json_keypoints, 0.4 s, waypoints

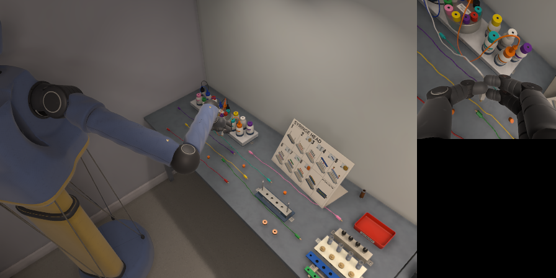R 569 -782 165, 45 -17 -88, -2 -98 18, 0, tips 0 -9 158, 15 4 159, -15 9 162. Base. Camera -709 -1126 1402, 67 24 -70, 23 -97 -10
{"arm": {"points": [515.1, -761.2, 270.0, 569.5, -771.7, 163.1, 569.2, -791.4, 166.7], "thumb": [0.0, -9.3, 157.9], "index": [15.2, 4.2, 159.2], "middle": [-15.2, 9.4, 162.3]}, "base": [0.0, 0.0, 0.000]}

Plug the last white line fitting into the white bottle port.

{"arm": {"points": [554.3, -783.2, 292.8, 641.3, -806.2, 212.9, 637.5, -825.8, 216.9], "thumb": [0.0, 6.2, 147.3], "index": [15.2, -8.9, 151.2], "middle": [-15.2, -8.1, 150.8]}, "base": [-0.1, 0.0, -0.001]}
